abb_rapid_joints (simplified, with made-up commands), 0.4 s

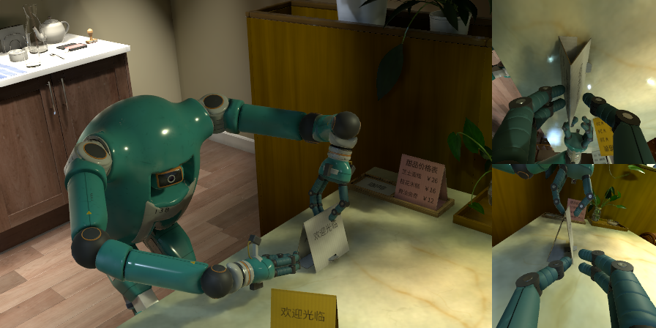R joints 92 58 -66 72 -17 50 163, 632 -41 834, 7 97 -22, 97 -2 23, 9, tips 0 -12 145, 12 15 146, -12 14 147. L joints 103 51 -40 74 -89 100 43, 617 127 882, -2 -35 -94, 100 -4 -1, 25, tips 0 22 146, 12 -21 147, -12 -20 147. Torso joints 324. Base. Camera 1487 -1017 1687, -65 64 -41, 72 69 -7
T_ROB_R: MoveAbsJ [91.9,58.0,-66.1,72.4,-16.5,49.7,162.9], v10, fine, tool0;
T_ROB_R: g_MoveTo 9.3;
T_ROB_R: Set_thumb [0.0,-12.0,145.2];
T_ROB_R: Set_index [11.5,14.8,146.4];
T_ROB_R: Set_middle [-11.5,14.2,146.5];
T_ROB_L: MoveAbsJ [103.0,51.0,-40.2,74.3,-88.9,100.1,43.0], v10, fine, tool0;
T_ROB_L: g_MoveTo 25.1;
T_ROB_L: Set_thumb [0.0,21.6,145.7];
T_ROB_L: Set_index [11.5,-21.1,146.6];
T_ROB_L: Set_middle [-11.5,-20.1,146.9];
Set_torso [324.3];
Set_base [0.0,0.0,0.0];

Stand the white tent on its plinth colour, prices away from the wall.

T_ROB_R: g_MoveTo 9.1;
T_ROB_R: Set_thumb [0.0,-12.0,145.3];
T_ROB_R: Set_index [11.5,14.9,146.3];
T_ROB_R: Set_middle [-11.5,13.4,146.4];
T_ROB_L: MoveAbsJ [101.0,51.0,-40.6,75.0,-89.7,98.3,42.5], v50, fine, tool0;
T_ROB_L: g_MoveTo 7.5;
T_ROB_L: Set_thumb [0.0,12.4,145.7];
T_ROB_L: Set_index [11.5,-12.4,146.6];
T_ROB_L: Set_middle [-11.5,-9.7,147.0];
